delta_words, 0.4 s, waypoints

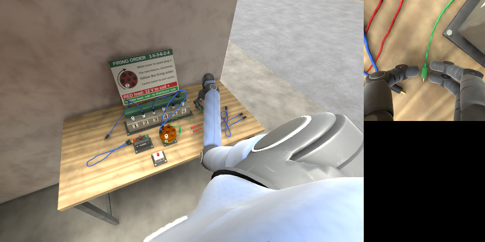R 161 884 852, -3 100 -5, -81 0 59, 21, tips 0 -22 159, 15 21 160, -15 21 160. Base. Head -38 50. Camera 899, 0 77 64, 100 0 0

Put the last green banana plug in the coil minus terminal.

R down 15 away 1 cw 2 open 1t500500500i500500500m500500500 B500500500
